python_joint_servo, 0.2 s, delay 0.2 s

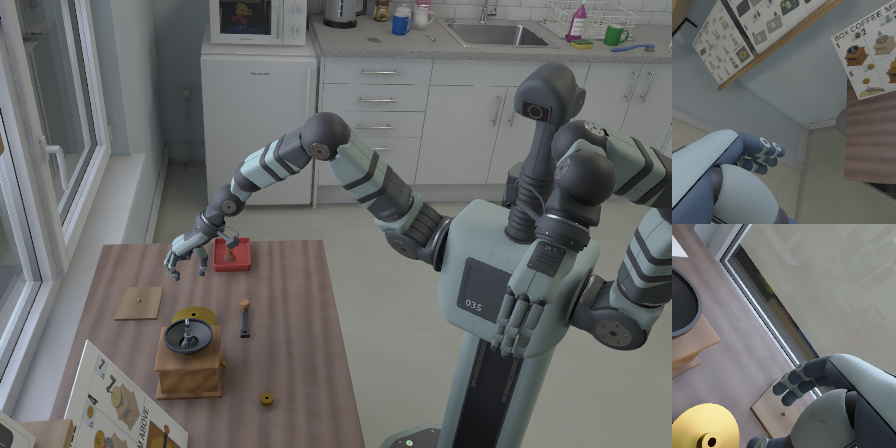R joints 151 26 -68 105 -30 -2 -9, 337 -624 159, -1 0 -100, 75 -67 -1, 40, tips 12 13 104, 20 66 105, 5 66 105, -8 34 56. L joints 170 9 51 74 75 -48 -33, 451 109 505, 0 0 -100, -100 0 0, 81, tips 13 10 103, 18 -89 104, 3 -89 105, -11 -90 102. Torso joints 646. Base. Camera 1088 230 1023, -71 -45 -54, -57 82 7
right.servo_j([2.628, 0.447, -1.178, 1.826, -0.530, -0.042, -0.163])
right.gripper.move(0.040)
right.move_thumb(0.012, 0.013, 0.104)
right.move_index(0.020, 0.066, 0.105)
right.move_middle(0.005, 0.066, 0.105)
right.move_ring(-0.008, 0.034, 0.056)
left.servo_j([2.961, 0.161, 0.896, 1.293, 1.301, -0.842, -0.580])
left.gripper.move(0.081)
left.move_thumb(0.013, 0.010, 0.103)
left.move_index(0.018, -0.089, 0.104)
left.move_middle(0.003, -0.089, 0.105)
left.move_ring(-0.011, -0.090, 0.102)
torso.move(0.646)
base.move(0.000, 0.000, 0.000)

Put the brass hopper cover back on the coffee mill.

right.servo_j([2.497, 0.620, -1.080, 1.801, -0.507, 0.133, -0.222])
right.move_thumb(0.013, 0.012, 0.104)
right.move_middle(0.005, 0.065, 0.105)
left.servo_j([2.962, 0.163, 0.896, 1.296, 1.301, -0.841, -0.580])
